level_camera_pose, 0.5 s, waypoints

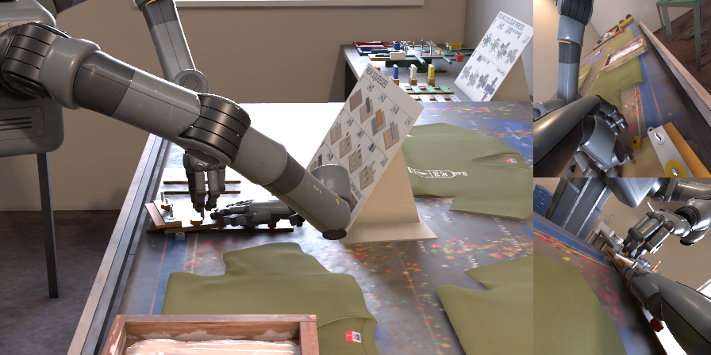R -28 680 1614, -26 95 19, -78 -32 53, 28, tips 58 103 74, 33 143 96, 6 152 103, -22 144 97. L -133 588 1626, -4 100 0, -42 -2 91, 28, tips 16 -24 124, 26 -69 125, 6 -68 124, -13 -40 67. Base. Camera 657, 0 32 95, 100 0 0
R493670653474595519422468553028t500500500i500500500m500500500r500500500 L467647656496600500458498591028t500500500i500500500m500500500r500500500 B500500500

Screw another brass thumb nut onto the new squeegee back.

R493670653474595518421469553029t501500500m497503492r500499500 L465653656500600501448499586028t501500500
